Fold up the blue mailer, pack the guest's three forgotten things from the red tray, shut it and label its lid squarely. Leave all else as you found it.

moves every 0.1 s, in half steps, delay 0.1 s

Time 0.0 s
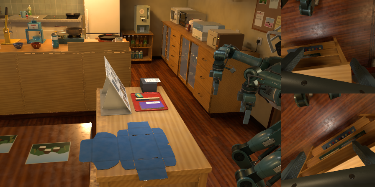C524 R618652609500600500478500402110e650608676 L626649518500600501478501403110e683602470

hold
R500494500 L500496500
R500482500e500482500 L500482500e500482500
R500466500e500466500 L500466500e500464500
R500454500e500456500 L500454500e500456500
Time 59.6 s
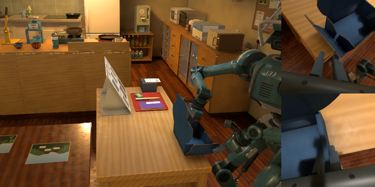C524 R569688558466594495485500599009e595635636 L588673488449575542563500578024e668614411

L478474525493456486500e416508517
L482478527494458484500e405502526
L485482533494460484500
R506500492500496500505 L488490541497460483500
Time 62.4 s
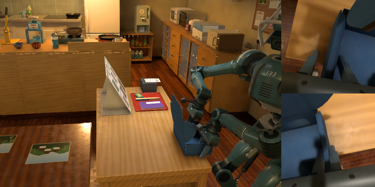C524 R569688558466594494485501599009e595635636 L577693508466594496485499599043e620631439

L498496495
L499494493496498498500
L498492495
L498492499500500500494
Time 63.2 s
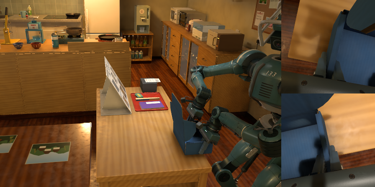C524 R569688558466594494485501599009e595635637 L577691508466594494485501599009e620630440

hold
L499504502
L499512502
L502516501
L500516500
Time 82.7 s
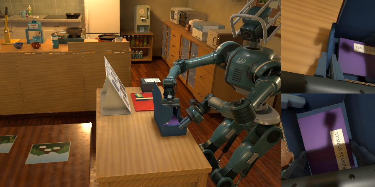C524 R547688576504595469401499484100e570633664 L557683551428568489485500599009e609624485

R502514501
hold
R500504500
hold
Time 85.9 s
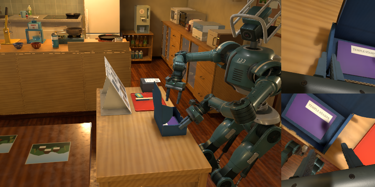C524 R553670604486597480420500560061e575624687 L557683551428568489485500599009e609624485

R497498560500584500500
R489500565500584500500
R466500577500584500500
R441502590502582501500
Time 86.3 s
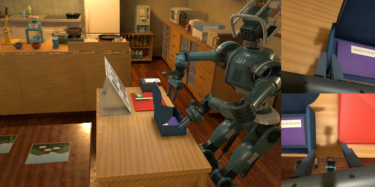C524 R551670618476597492471500596061e579624694 L557683551428568489485500599009e609624485

R419504600502582501500
R406506605500582500500e513488521
R402506608500582500500
R401504609502582501500
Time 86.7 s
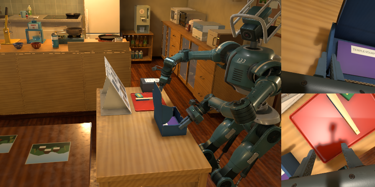C524 R533671640477597508532500595061e583623700 L557683551428568489485500599009e609624485

R402504608502582501500
R404506604501580503500
R411506596501574503500 L500500500
R419504589503568503500
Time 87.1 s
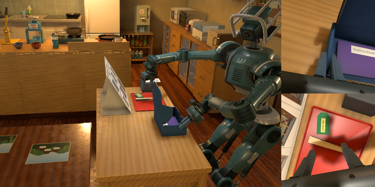C524 R512672663486597520581500558061e581622698 L557683551428568489485500599009e609624485

R439502565501550503500
R470500528502522501500
R491498505502504501500
hold
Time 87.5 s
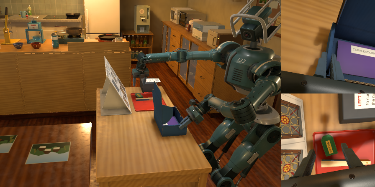C524 R502672675492597524595499532061e576621690 L557683551428568489485500599009e609624485

hold
R501528494499496502500
R503558488500492500500
R503570488500490500500
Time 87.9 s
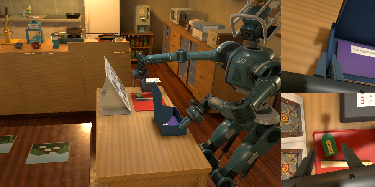C524 R502676674491597524594500534061e576622690 L557683551428568489485500599009e609624485

R502564490500490500500
R501546494
R500528496
R501524498
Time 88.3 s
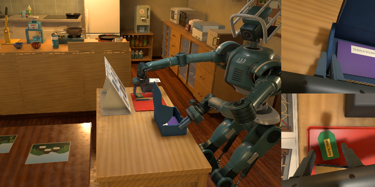C524 R503688672490597524592500539061e577628689 L557683551428568489485500599009e609624485

R500524500
R500516500
hold
hold
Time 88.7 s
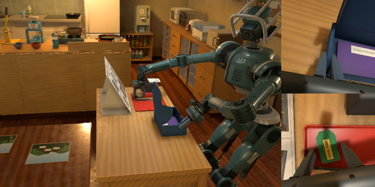C524 R503692672490597524592500539061e577629688 L557683551428568489485500599009e609624485

hold
R500498500500500500495
R500496500
hold
R499498502500500500495
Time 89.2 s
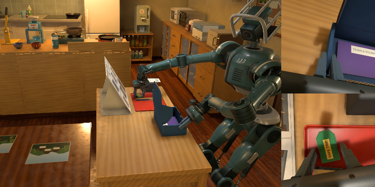C524 R503692672490597524592500539056e577629688 L557683551428568489485500599009e609624485

hold
R500500500500500500495
hold
R500500500500500500495
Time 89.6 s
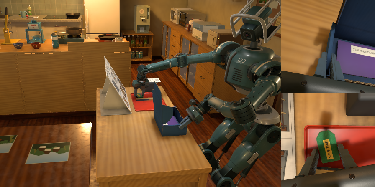C524 R503692672490597524592500539046e577629688 L557683551428568489485500599009e609624485

hold
R500500500500500500495
hold
R500496500500500500495
R500476500
R502450496500500500504
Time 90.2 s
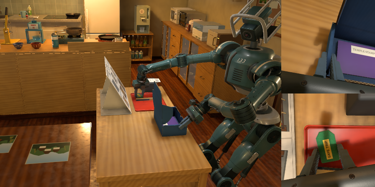C524 R503691672490597524592500539043e577629688 L557683551428568489485500599009e609624485

R507420484500498500500
R517404466500494500500
R532422447502478501500
R546454431501460503500
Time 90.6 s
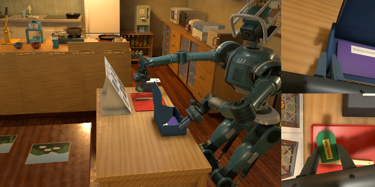C524 R505676668489597524591500541043e577623691 L557683551428568489485500599009e609624485

R560482415501444503500
R569498404503434503500
R573508399503430503500
R572508396503430503500e502506501
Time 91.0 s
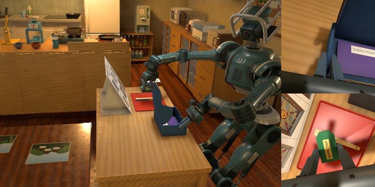C524 R517669650477596519569502572043e580623696 L557683551428568489485500599009e609624485

R572506396503430503500e495502491
R573506394503430503500e491504485
R572506396501432503500
R568506395501436503500
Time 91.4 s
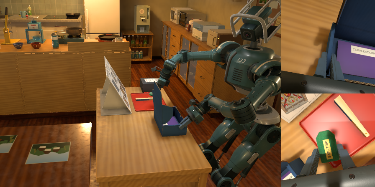C524 R533671628467594507523501597043e579624694 L557683551428568489485500599009e609624485

R553506390501452503500
R535508386501470503500
R518508381499486502500
R506506387
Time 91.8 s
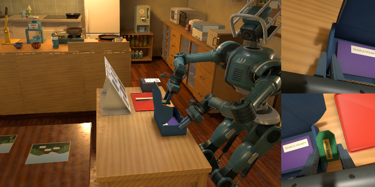C524 R544672604465593495486500599043e573627681 L557683551428568489485500599009e609624485

R501504428500500500500
R500502476
hold
hold
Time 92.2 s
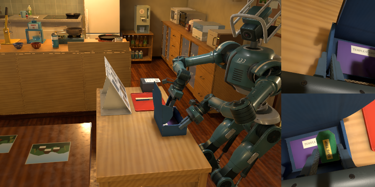C524 R545673588465593495484500599043e569628666 L557683551428568489485500599009e609624485

R490516493
R481534487
R487546490
R495550498
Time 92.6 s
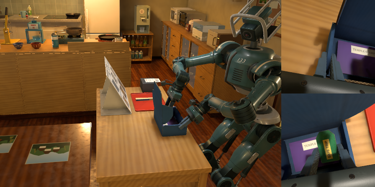C524 R543677587465593495484500599043e570630665 L557683551428568489485500599009e609624485

R500544500
R500532500
R500520500
R500514500
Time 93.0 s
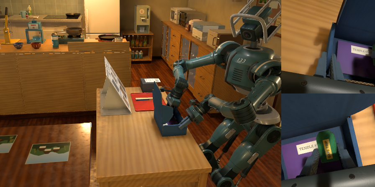C524 R543686586465593494485500599043e571634664 L557683551428568489485500599009e609624485

R500508500
hold
hold
R500500500
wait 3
R500500500500500500510
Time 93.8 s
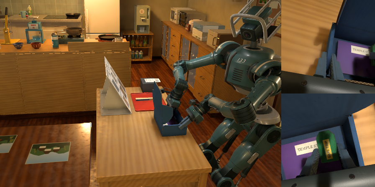C524 R542687586465593494485500599043e571634664 L557683551428568489485500599009e609624485

R500500500500500500506
hold
hold
hold
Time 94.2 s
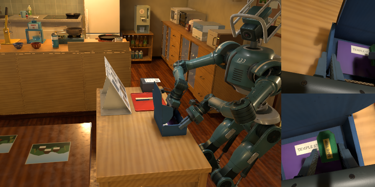C524 R542687586465593494485500599049e571634664 L557683551428568489485500599009e609624485

hold
R500482500
R502464501
R508444506
R516434518
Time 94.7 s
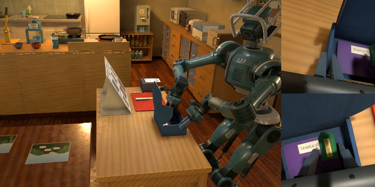C524 R543682587465593494484500599049e571633664 L557683551428568489485500599009e609624485

R506446555501500498500
R489468594500500496500
R475486611500500496500
R464494611500500496500
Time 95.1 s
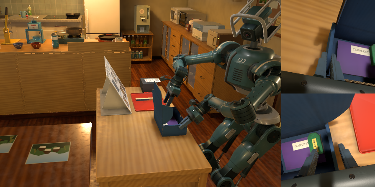C524 R543672601466594494484501599049e571628676 L557683551428568489485500599009e609624485

R454498609502500495500
R450500609502502495500
R448504608502502495500
R449504606500502496500
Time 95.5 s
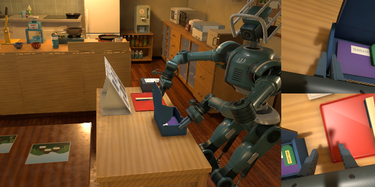C524 R533672625470595495485500599049e579625694 L557683551428568489485500599009e609624485

R449502606500502496500
R448502608502502496500
R448502608502502496500e522482529
R452502599502500496500
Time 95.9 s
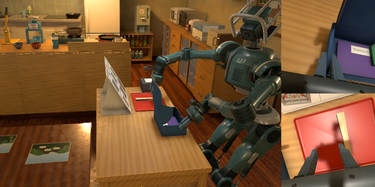C524 R522672649473596496486500599049e587622705 L557683551428568489485500599009e609624485

R471500561501500498500
R491500520
hold
hold
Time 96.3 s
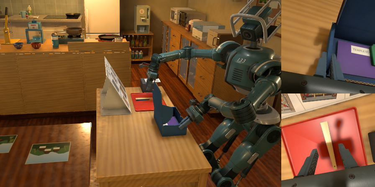C524 R516672660474597496486500599049e590620708 L557683551428568489485500599009e609624485

hold
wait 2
R501502498
hold
hold
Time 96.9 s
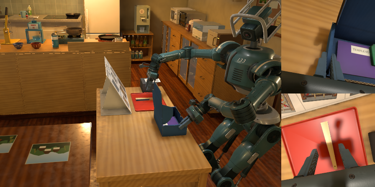C524 R517672659474597496486500599049e590620708 L557683551428568489485500599009e609624485

hold
R505526502500500500487
R510554502500498500500
R512566503
R510560502500498500500
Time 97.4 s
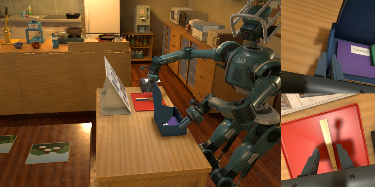C524 R518678660474597496486500599036e590622709 L557683551428568489485500599009e609624485

R508544501
R503528499
R500520500
R500518500
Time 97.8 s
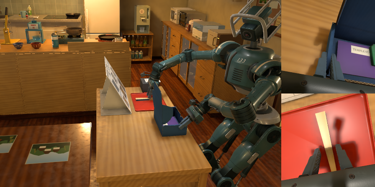C524 R519688660474597496485500599036e592625709 L557683551428568489485500599009e609624485

R500516500
R500514500
R500510500
hold
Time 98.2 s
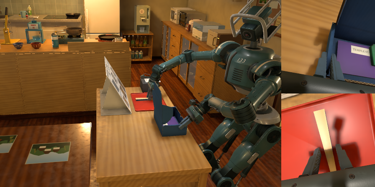C524 R519692660474597496485500599036e591627708 L557683551428568489485500599009e609624485

hold
R500498500
hold
hold
R499498502
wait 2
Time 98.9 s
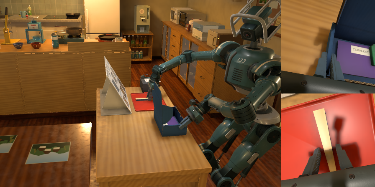C524 R519692660474597496485500599036e592627708 L557683551428568489485500599009e609624485

hold
R500498500500500500495
R500496500
R500498500500500500495
R500500500500500500495
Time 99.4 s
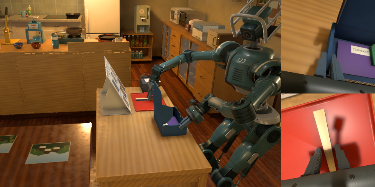C524 R519692660474597496485500599031e592627708 L557683551428568489485500599009e609624485

hold
R500500500500500500495
hold
R500500500500500500495
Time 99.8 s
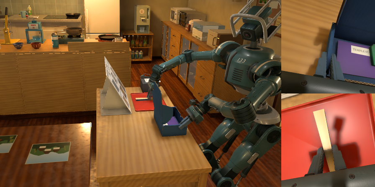C524 R519692660474597496485500599021e592627708 L557683551428568489485500599009e609624485

hold
R500500500500500500495
hold
R500496500500500500495
R500476500
R502448501500500500504
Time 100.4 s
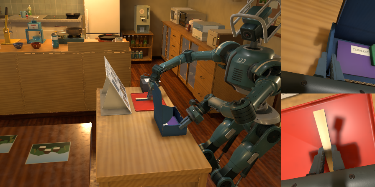C524 R519691660474597496485500599017e592627708 L557683551428568489485500599009e609624485

R515420500500498500500
R533406495500494500500
R547422473500482500500
R559454445501470498500
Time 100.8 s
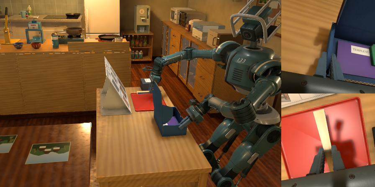C524 R523676660474596495483500599017e594621712 L557683551428568489485500599009e609624485

R568482421501458498500e495492498
R574498406499450497500
R577504401498448499500
R576506398500448500500
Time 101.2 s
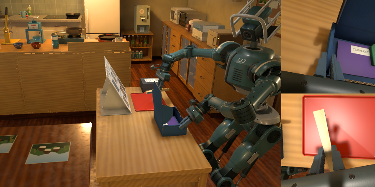C524 R537670644477597489455500589017e593619712 L557683551428568489485500599009e609624485

R569506397500446500500
R560506395500446500500
R540508389499446497500
R519508384499446497500e442512413
